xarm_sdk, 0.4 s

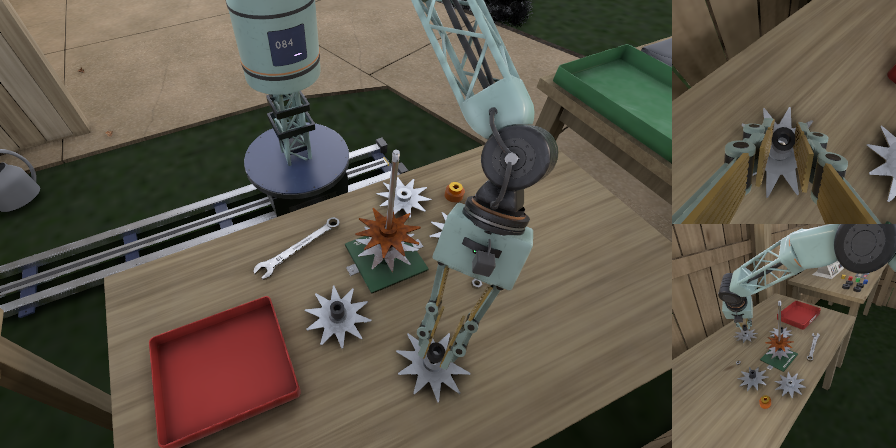R 1196 -96 85, 32 -42 -85, -80 -60 0, 26. Camera 1362 -327 741, -58 21 -79, 39 92 -4
arm.set_servo_cartesian([1196.0, -96.0, 84.5, 179.9, -32.1, -52.9])
arm.set_gripper_position(126)

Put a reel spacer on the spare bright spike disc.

arm.set_servo_cartesian([1196.4, -94.7, 69.5, 179.9, -32.0, -52.9])
arm.set_gripper_position(77)
